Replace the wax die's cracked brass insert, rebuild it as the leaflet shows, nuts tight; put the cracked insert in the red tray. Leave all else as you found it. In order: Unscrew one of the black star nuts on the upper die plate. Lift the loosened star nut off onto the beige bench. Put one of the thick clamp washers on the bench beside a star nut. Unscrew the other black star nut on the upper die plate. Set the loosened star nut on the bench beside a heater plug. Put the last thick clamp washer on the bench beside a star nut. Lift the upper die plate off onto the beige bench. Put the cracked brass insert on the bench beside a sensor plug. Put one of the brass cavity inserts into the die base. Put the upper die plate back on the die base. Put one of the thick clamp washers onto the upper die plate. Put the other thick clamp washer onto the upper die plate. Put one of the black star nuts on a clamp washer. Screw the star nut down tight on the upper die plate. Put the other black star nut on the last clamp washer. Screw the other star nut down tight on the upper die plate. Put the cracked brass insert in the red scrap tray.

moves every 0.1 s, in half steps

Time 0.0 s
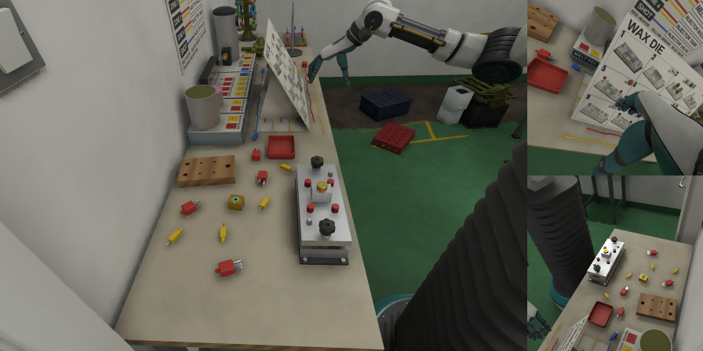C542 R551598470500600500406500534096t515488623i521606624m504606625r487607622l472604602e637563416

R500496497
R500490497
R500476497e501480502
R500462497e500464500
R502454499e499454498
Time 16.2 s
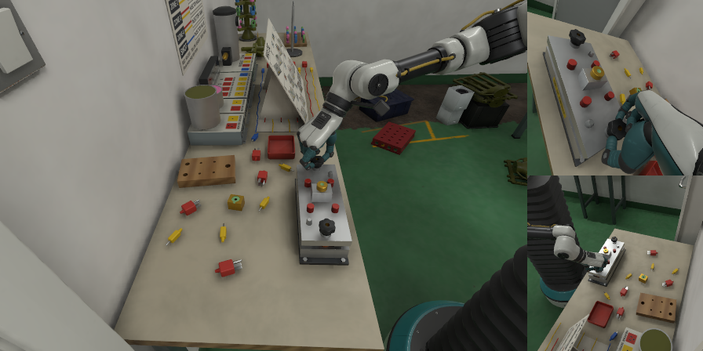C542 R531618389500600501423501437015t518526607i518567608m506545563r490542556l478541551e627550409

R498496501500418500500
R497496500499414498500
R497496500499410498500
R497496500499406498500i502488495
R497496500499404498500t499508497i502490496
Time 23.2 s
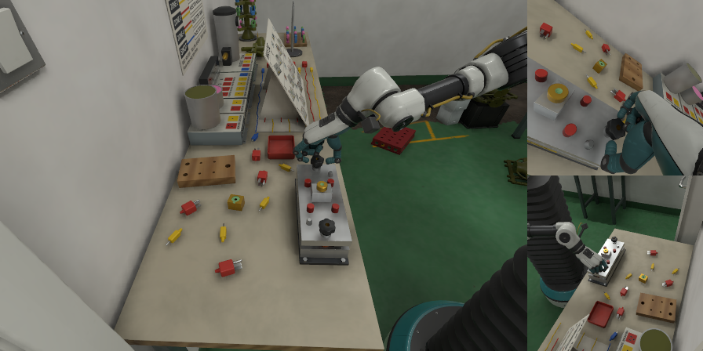C542 R531617389500600499402500522025t517519606i516574608m506544574r490540566l478540559e634561401

R500498497502624499500l501499501
R500498497502632499500
R502498496502632499500t500504500i500495500
R503500495502634499500
R502500496502634496500i500495500
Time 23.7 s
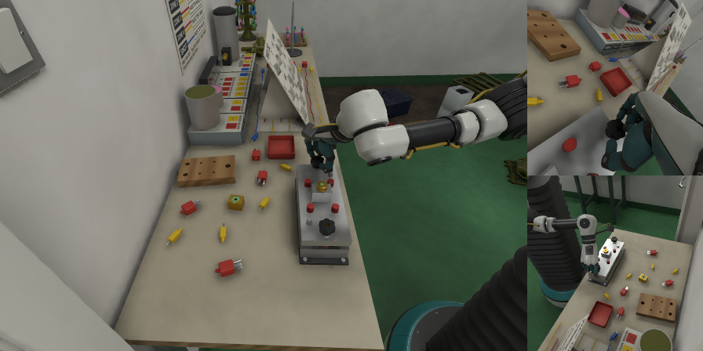C542 R531617389498600499474500597019t517522607i517570608m506544574r490540566l479539560e622574373

R501498494502634496500i500495500
R502496496502580496500i500499500
R503496498500486497500t500501499i500498499l500500499
R504498499500406497500t500504498i501495497m500500497r500500497l500500498
R506494501500374500500t501507497i502491496l501500497
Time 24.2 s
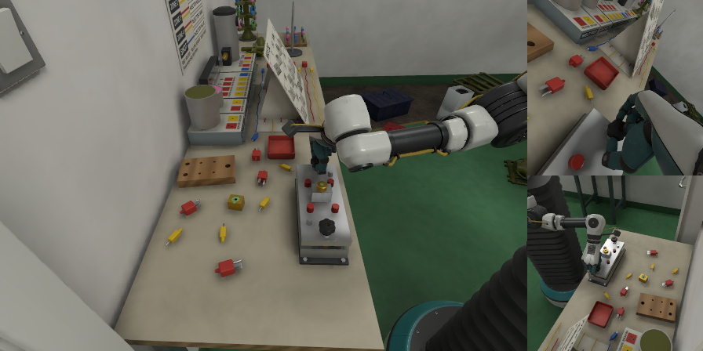C542 R531618389500600500482500598017t517524606i517568607m506544573r490540564l479539558e614572367

R503494500500368500500m500500497r500500497
R500494500500368500500t500509498i501491497m500500497r500500497l501501497
R500494500500366500500i501491497m500500497r500500497
R500494500498370501500m500500497r500500497l500500498
R500494500498380501500t499509497m500500497r500500497l500500498
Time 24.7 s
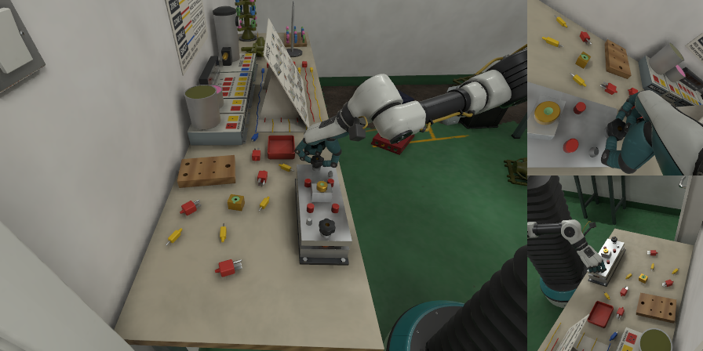C542 R531617389501600500404500529015t518525606i517567607m506544568r490540560l479539555e633567393

R500494500498396501500
R500496500498412501500m500500497r500501497l500501498
R500496500498420501500
R498496501499422498500t499508497i502490496m500500497l500501498
R498496501499426498500
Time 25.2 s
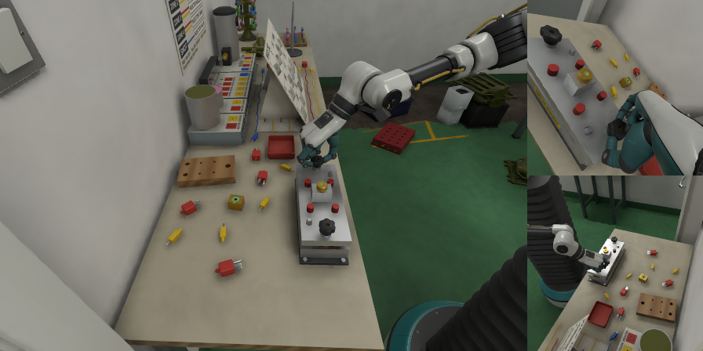C542 R531617389500600501409501458015t518526606i518567608m506544564r491541557l479541552e631552409

R498496501499426498500m500501498r499501499l500501499
R498496501500424500500
R497496500499420498500
R497494500499416498500r500502499
R497494500497412500500
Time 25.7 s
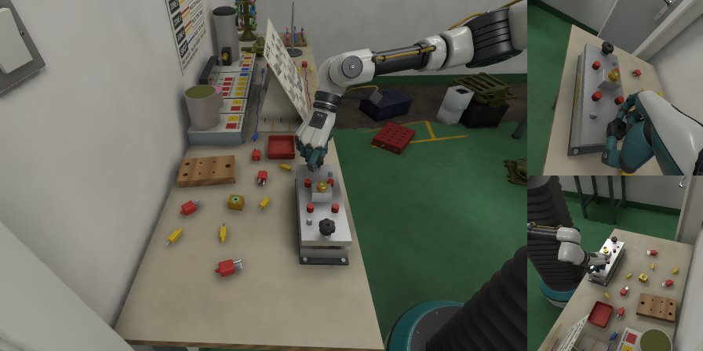C542 R531617389500600501454501411015t518526606i518567607m506545563r490542556l478541551e618550405

R497496500497406500500
R499496498499404498500t498507498i501491497
R499494496499430498500t499503499i500496499
R499494496499470498500t500499500i500499500
R499494498499522498500t499497500i500502500
